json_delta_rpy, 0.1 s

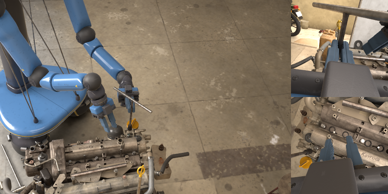R 686 -192 689, 52 -11 -85, -22 -98 -1, 28. L 705 -64 705, 68 -71 16, -72 -69 0, 9. Camera 1312 -1046 2103, -32 58 -75, 82 56 8

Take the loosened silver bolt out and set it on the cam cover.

{"right": {"position": {"x": -2.5, "y": 6.0, "z": -7.3}, "rotation": {"roll": 0.1, "pitch": 0.2, "yaw": -1.8}}, "left": {"position": {"x": -6.2, "y": 19.4, "z": 3.7}, "rotation": {"roll": -0.1, "pitch": 0.0, "yaw": -2.0}, "grip": 0.00}}
